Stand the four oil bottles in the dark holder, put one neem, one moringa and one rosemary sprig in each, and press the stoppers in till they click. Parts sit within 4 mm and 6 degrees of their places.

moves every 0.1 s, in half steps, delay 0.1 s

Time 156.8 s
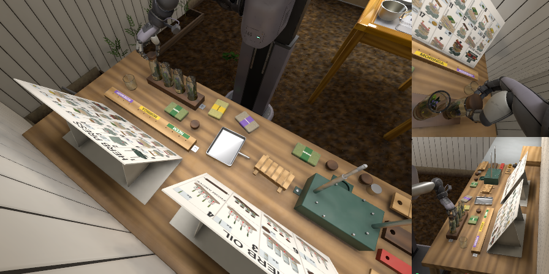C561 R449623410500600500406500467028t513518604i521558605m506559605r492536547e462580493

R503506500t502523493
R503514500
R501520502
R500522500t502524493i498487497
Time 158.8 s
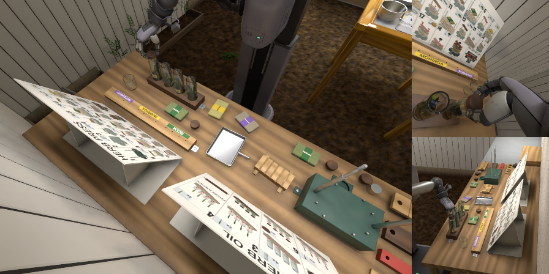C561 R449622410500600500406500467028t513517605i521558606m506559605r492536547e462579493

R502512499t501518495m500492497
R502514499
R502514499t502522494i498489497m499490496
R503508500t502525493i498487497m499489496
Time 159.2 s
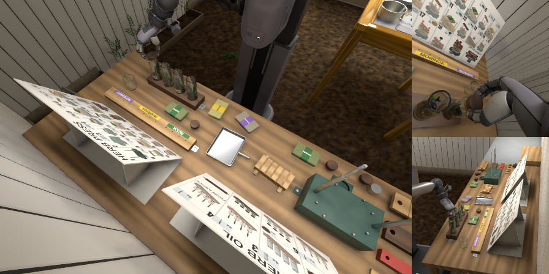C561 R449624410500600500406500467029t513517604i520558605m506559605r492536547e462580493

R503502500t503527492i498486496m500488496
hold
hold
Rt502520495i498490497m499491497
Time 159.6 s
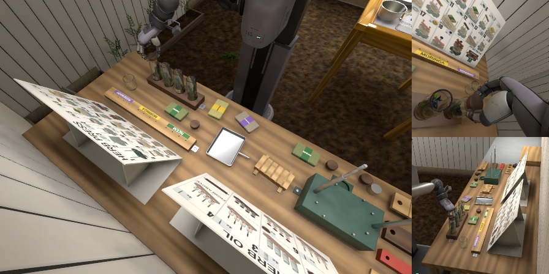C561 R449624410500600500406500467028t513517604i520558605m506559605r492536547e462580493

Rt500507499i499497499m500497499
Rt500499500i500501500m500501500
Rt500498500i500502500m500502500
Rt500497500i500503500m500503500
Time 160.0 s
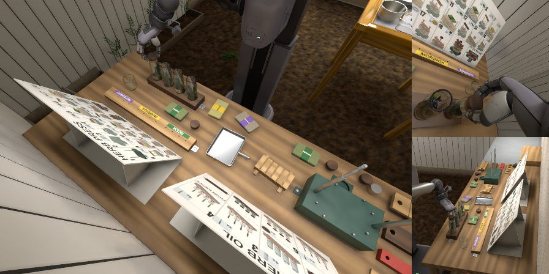C561 R449624410500600500406500467031t513516605i520559605m506559605r492536547e462580493

Rt500497500i500504500m500504500
Rt500492500i500511500m500510500r500499504
Rt500494500i500509500r500498505
Rr500498505
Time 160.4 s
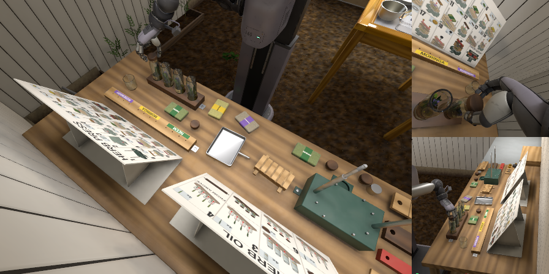C561 R449625410500600500406500467041t513511605i520565605m506565605r492535548e462580493

Rt500499500r500499504
Rr500500503
hold
hold
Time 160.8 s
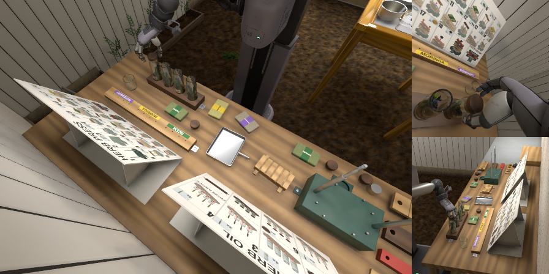C561 R449625410500600500406500467050t513507605i520570605m505571605r492533554e462580493

Rr500500501
R502494499
R503476495
R506458488
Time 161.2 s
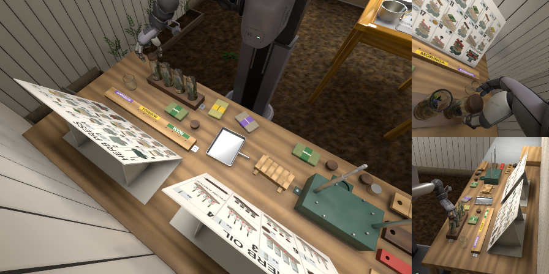C561 R449625410500600500406500467050t513507605i520570605m505571605r492534555e462580493

R515448460500494500500
R525454432500486500500
R534482404500476500500
R539512388500470500500
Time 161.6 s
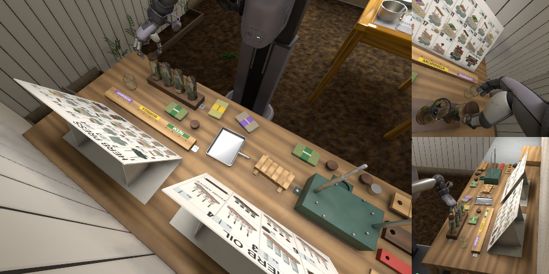C561 R451618405500600500407500464050t513507605i520570605m505571605r492534556e463575489

R543534380500468500500
R546546377500468500500e504490392
R554552381498468501500
R561558386498468501500
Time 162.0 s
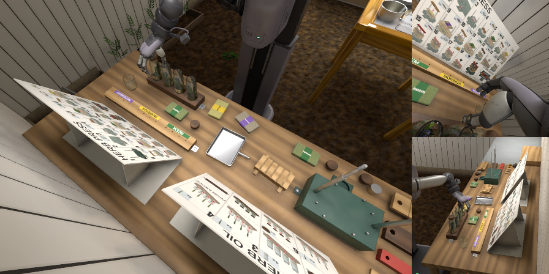C561 R458622384500600501415500447050t513507605i520570605m505571605r492534556e464569468

R572560395497468500500
R581560403497468500500
R592562413499468498500
R598562421500468500500
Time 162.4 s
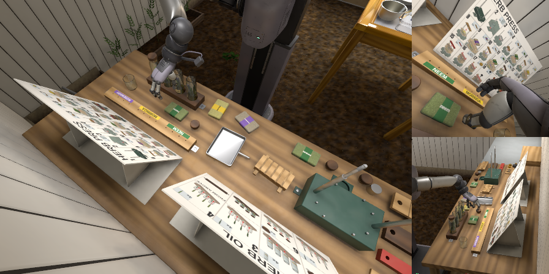C561 R468631368500600501424500435050t513507605i520570605m505571605r492534556e466570455

R597562429500468500500
R591560438498470501500
R574554452497478500500
R556546464
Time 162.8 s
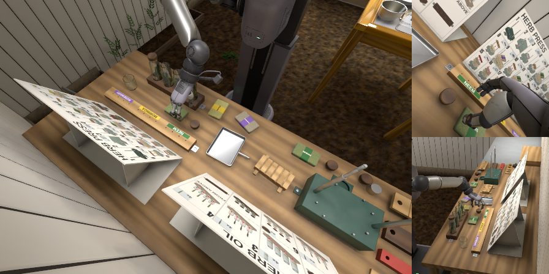C561 R483641356500600501437500422050t513507605i520570605m505571605r492534556e471573441

R532530480
hold
R506504498
hold
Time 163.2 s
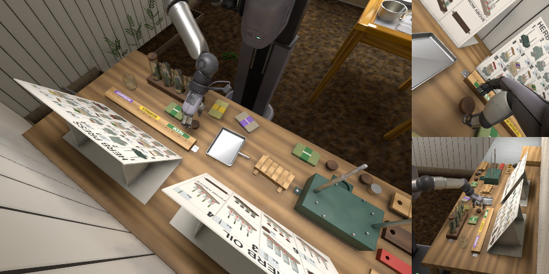C561 R490647351500600500441500419050t513507605i520570605m505571605r492534556e474576435

hold
R503510500e496512498
R503522500
R501528502
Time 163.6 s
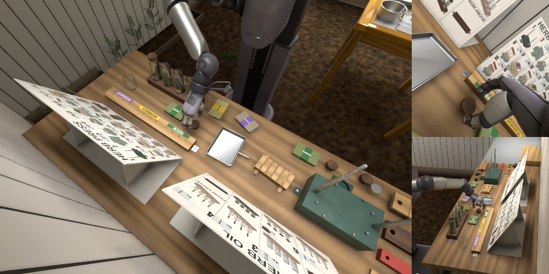C561 R490648351500600500442500419050t513507605i520570605m505571605r492534556e474577434

R500528500
R503520500
hold
hold
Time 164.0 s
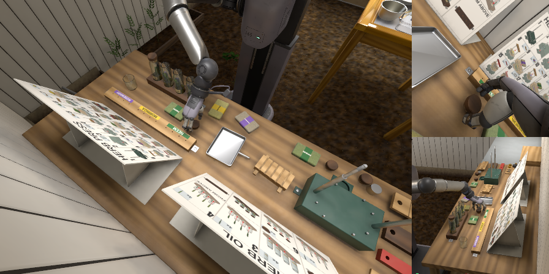C561 R490652351500600500442500419050t513507605i520570605m505571605r492534556e473579434

hold
hold
hold
Rt500504500i500496500m500496500
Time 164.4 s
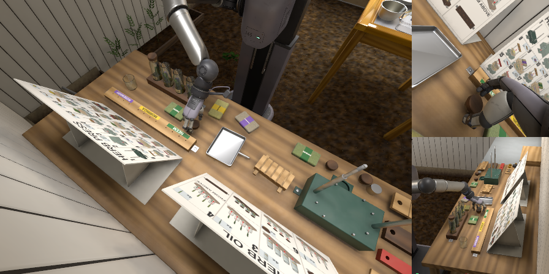C561 R490653351500600500442500419050t513507605i520570605m505571605r492534556e473579433

Rt500511500i500488500m500488500
Rt500511500i500488500m500488500
Rt500511500i500495500m500495500
Rt500499500i499498500
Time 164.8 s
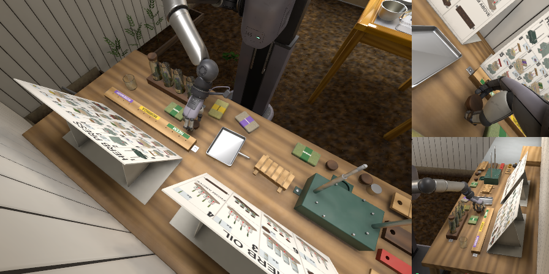C561 R490653351500600500442500419033t513516605i520561605m505561605r492534556e473579433

Rt501511498i499494499m500494498r500500499
Rt502523493i498487497m499487496r500500497
Rt503532488i498484495m499484494
R501494502i498484495
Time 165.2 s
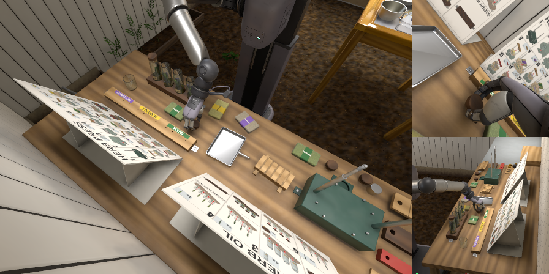C561 R490653351500600500442500419029t513518605i520559605m505560605r492534554e473579433

R501474502t502532487i498481494m500482493r500500498
R501446502t502531488r500500498
R500410503t502530489i498483495m500483494r500500498
R496382511t502527491i498485496m500486495r500500498
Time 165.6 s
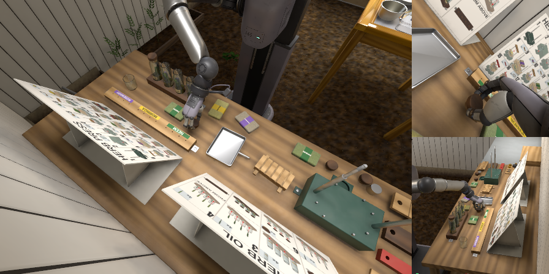C561 R490650351500600500441500419028t513518604i520558605m505559605r492534551e473578434

R486372531t501523493i498488497m500488496r500500498
R474376554t501519495i498490497m500490497r500500498
R459398581t501516496i498491498m499491497r500501498
R447418600t501514497i499492498m499492498e459484616
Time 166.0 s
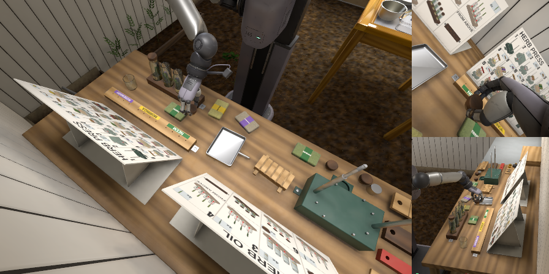C561 R488630355500600499441500419028t513518605i520558605m506559605r492534549e472569443

R439440614t501513497i499493498
R435452622t501519495i499490498m500490497r500501499
R434460623t502523493i498489497m500488496
R434464623t502526492i498487496m500487495
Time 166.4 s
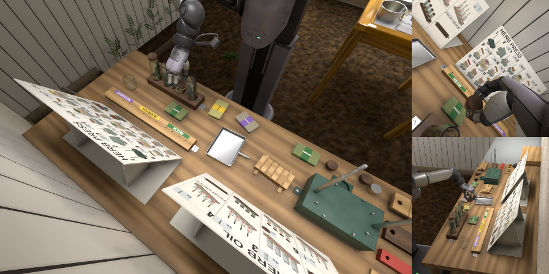C561 R478619372500600499442499419029t513517604i520558605m505559605r492535548e466567463

R435472622r499501500
R439484614
R452506591503500500500
R468524563
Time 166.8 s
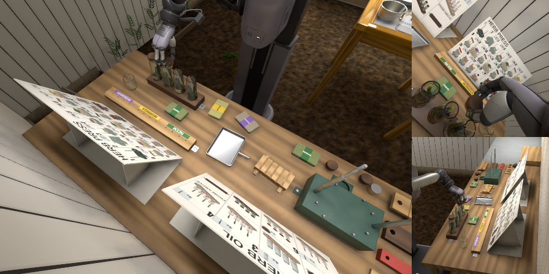C561 R467614392500600499442499419028t513517604i520558605m505559605r491536547e462574486

R483526534t502524493i499488497m500488496
hold
hold
Rt501522494i498489497m500489496
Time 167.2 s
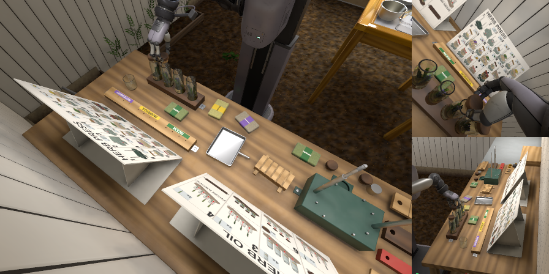C561 R463617401500600500442500419028t513517605i521558605m505559605r491536547e462581494

Rt501521494i498490497
Rm500490496
R502504499t501520495
R499512498
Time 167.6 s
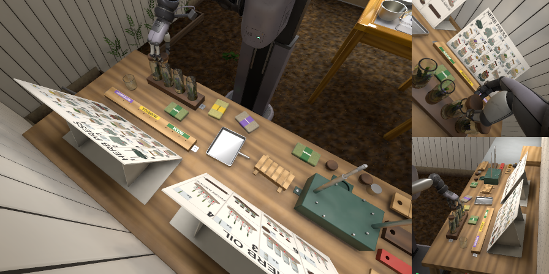C561 R463617401500600500442500419028t512517604i520558605m505559605r491536547e462581494

R498518497t502522494m500489496
R499520498t502523493i498489497
R500520497t502524493
R502518499m500488496
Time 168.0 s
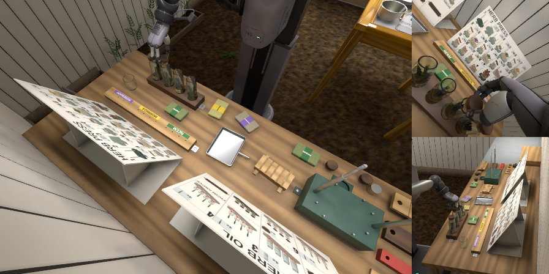C561 R462620401500600500442500419028t512517604i520558605m505559605r491536547e462582494

R502514499t502525493i498488497
hold
R503504500
Rt502524493
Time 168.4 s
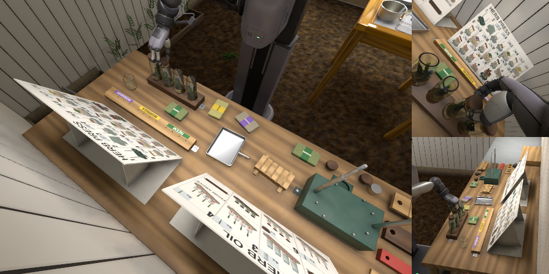C561 R462622400500600500442500419028t512517605i520558605m506559605r491536547e462582494

hold
Rt502522494i499489497m499489496
R502500499
R502506499
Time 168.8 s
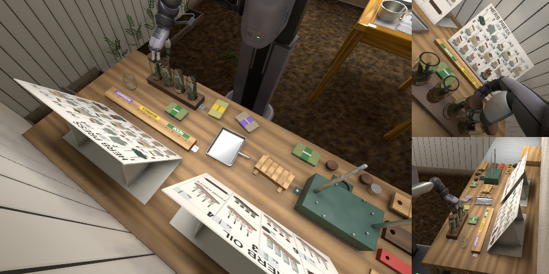C561 R462623401500600500442500419028t512517605i520558605m505559605r491536547e462582494

R502514499
R502520499
R500520500
R501520502
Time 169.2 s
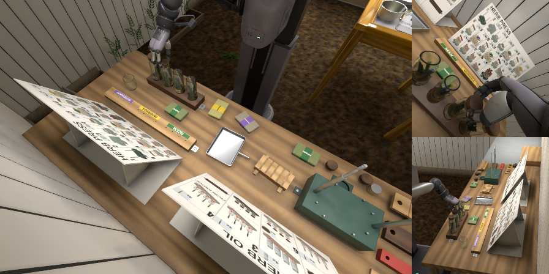C561 R462624400500600500442500419028t512517605i520557605m505559605r491536547e461583494

R500520500t502524494
Rt502525493i498488497m500488497
R500516500t502526492i498488496m500488496
R500508500
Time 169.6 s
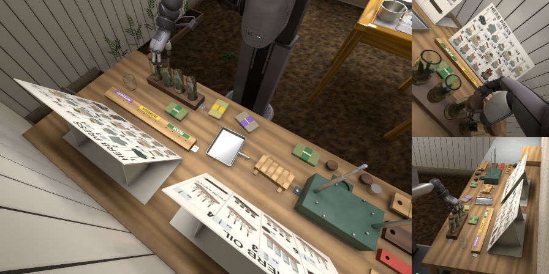C561 R462625400500600499442499419028t512517604i520557605m505559605r491536547e461583494

R500498500t503525492
R500486500t503527491i498486496m500487495
R500478500t503529490m500486495
R502476499
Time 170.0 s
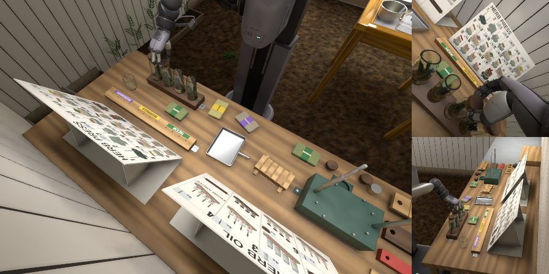C561 R462624401500600500442500419028t512518604i520558605m504559605r491536547e461583494

Rt503528491
Rt502526492i498486496m500487496
Rt502524493i498487497m500488496
Rt502522494i498489497m501489496
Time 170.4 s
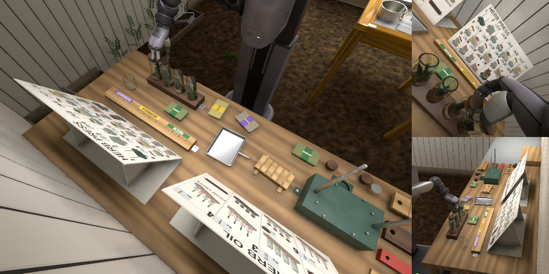C561 R462622401500600500442500419028t512518604i521558605m504559605r491536547e462582494

Rt502519495i498490497m501490497
Rt501517496i498491497m500491497
Rt501516496i498492498m500492497
Rt502518496i498491498m500491497
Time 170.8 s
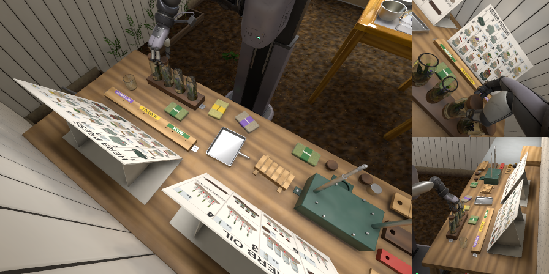C561 R462622400500600500442500419029t512517605i521558605m505559605r491536547e462582494

R503502500t502522494i498489497m500489496
R503508500t502525492i498487496m500488495
R503512500t502526492
R502514499m500487496
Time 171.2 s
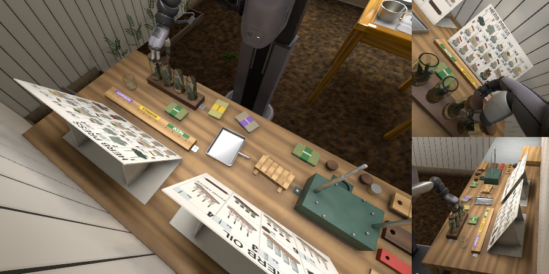C561 R462622401500600500442500419028t513517604i520558605m505559605r491536547e462582494

R502512499t503527492i498487496
hold
Rt502525492
Rt502524493i498488497m499488496
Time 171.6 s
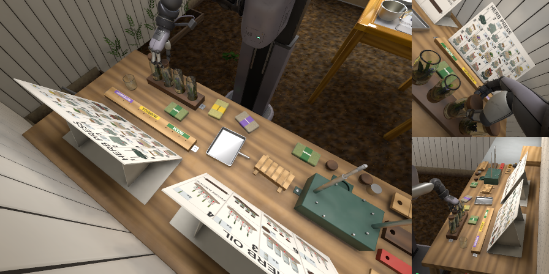C561 R462624400500600500442500419028t513517605i520558605m506559605r491536547e461583494

Rt502522494i498489497m499489496
hold
Rt501516496i499492498m500492497
Rt500506499i500497499m500497499
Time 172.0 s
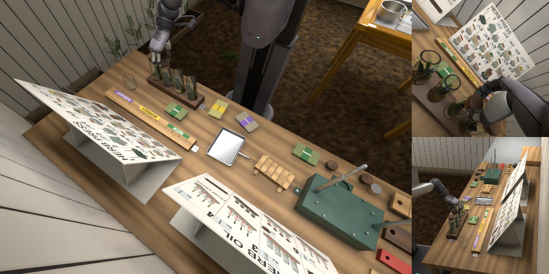C561 R462624401500600500442500419028t513517605i520558605m505559605r491536547e461583494

Rt500499500i500501500m500501500
Rt500498500i500502500m500502500
Rt500497500i500503500m500503500
Rt500496500i500504500m500504500
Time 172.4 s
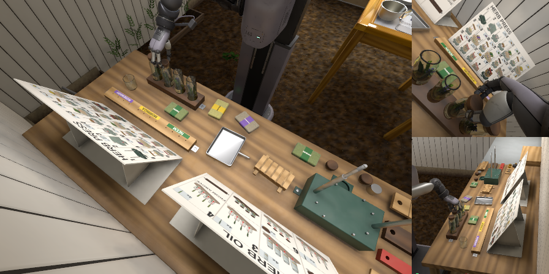C561 R462624401500600500442500419032t513515605i521559605m505560605r491536547e461583494

Rt500495500i499508500m500507500r500499504
Rt500497500
Rt500499500r500499504
Ri500501500r501499504
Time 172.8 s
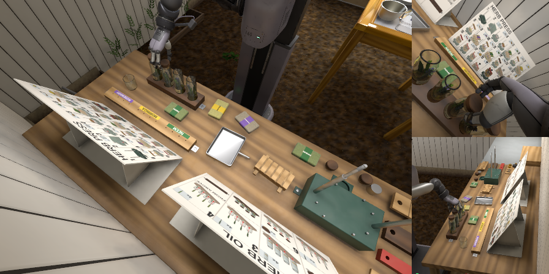C561 R462624401500600500442500419044t512510605i520567605m505567605r491535550e461583494

Rr501499504
hold
hold
hold
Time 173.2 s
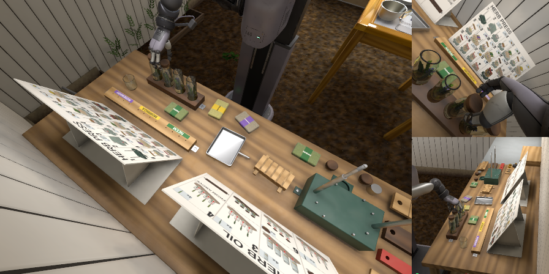C561 R462624401500600500442500419045t512510605i520568605m505568605r492534555e461583494

R502496499
R502482499
R502464499
R503438500
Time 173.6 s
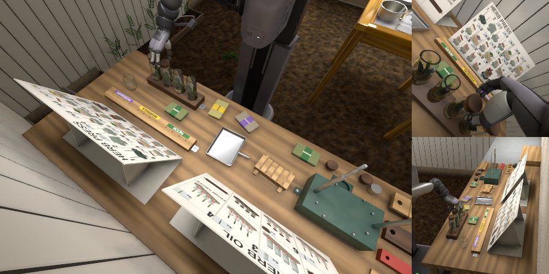C561 R462624400500600500442500419045t512510605i520568605m505568605r492534555e462583494

R503424500
R503428500
R502446499
R502470499
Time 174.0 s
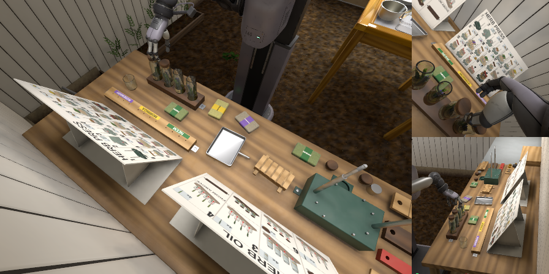C561 R462613401500600500442500419045t512511605i520568605m505568605r492534555e462579494

hold
hold
hold
hold
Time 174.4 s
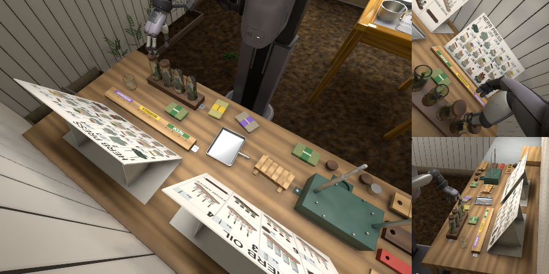C561 R462610401500600500442500419045t512511605i520568605m505568605r492534555e463578493

B500502500
B499508500
B499517500
B498527500
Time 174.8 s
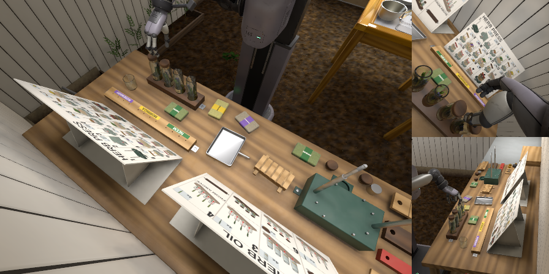C561 R463610400500600500441500419045t512511605i520568605m505568605r492534555e464578493

B497535500
B497543500
B497550500
B496556500
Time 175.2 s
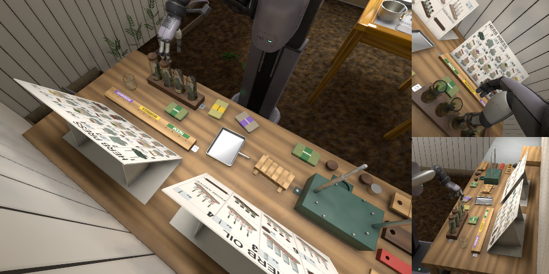C561 R475610392500600500442500419045t512511605i520568605m505568605r492534555e476578485

B495561500
B495565500
B495568501
B495570501
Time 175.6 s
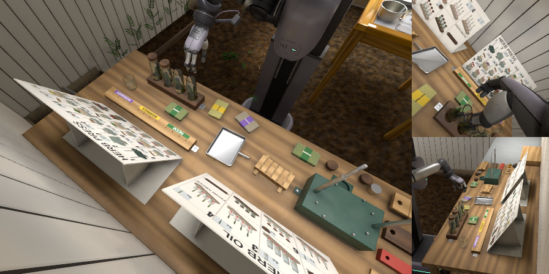C561 R498610379500600500442500419045t512511605i520568605m505568605r492534555e498578472

B495571500
B495570500
B495568500
B495565500
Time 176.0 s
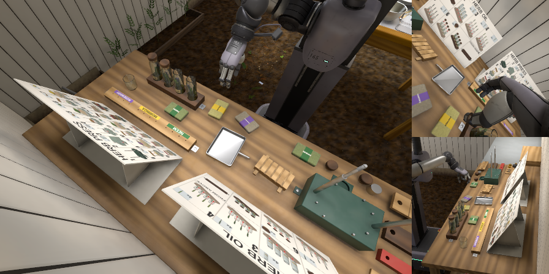C561 R527610361500600500442500419045t512511605i520568605m505568605r492534555e530578452

B495560500
B496555500
B496548500
B497541500
